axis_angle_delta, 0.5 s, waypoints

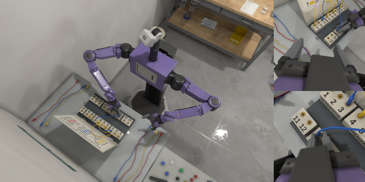R 473 -30 907, 30 57 -77, 89 -46 0, 21. L 444 215 1055, 53 -59 -61, -75 -66 -1, 94. Base. Camera 829 405 2477, -36 -25 -90, -59 81 1

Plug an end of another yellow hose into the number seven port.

right position: -2.1 -6.4 10.2; rotation: -0.15 0.89 -0.43 9.7
left position: 0.0 0.0 0.0
base: 0.0 0.0 0.0
